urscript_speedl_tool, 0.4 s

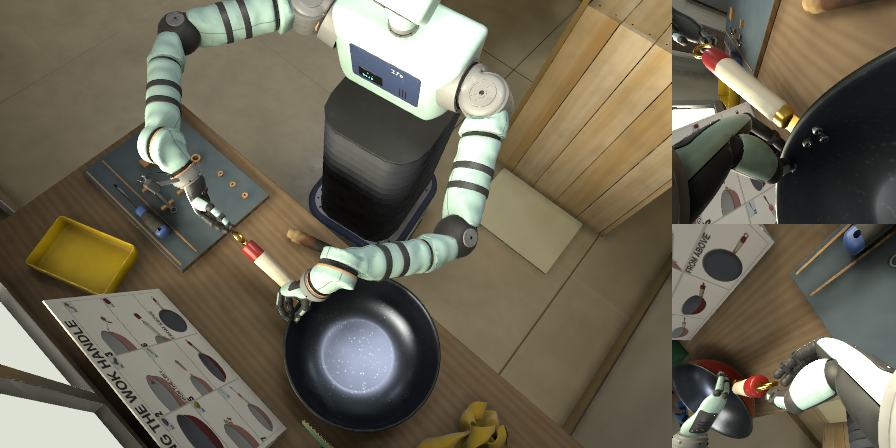R -173 911 433, 78 9 -61, -10 99 1, 14, tips 13 26 104, 18 53 105, 3 53 106. L -26 987 262, -2 84 -54, 86 -26 -44, 0, tips 12 -34 103, 18 -43 105, 3 -43 103. Base. Camera 1070, 6 90 44, 100 -6 0

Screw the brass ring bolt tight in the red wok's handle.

speedl(in_tool([-0.002, -0.004, 0.001, 0.00, -0.53, -1.99]), a=5) # right
rq_move(210) # right
set_thumb([0.000, 0.000, 0.000]) # right
set_index([0.000, 0.000, 0.000]) # right
set_middle([0.000, 0.000, 0.000]) # right
speedl(in_tool([0.000, 0.000, 0.000, 0.00, 0.00, 0.00]), a=5) # left
rq_move(254) # left
set_thumb([0.000, 0.000, 0.000]) # left
set_index([0.000, 0.000, 0.000]) # left
set_middle([0.000, 0.000, 0.000]) # left
set_base([0.000, 0.000, 0.000])
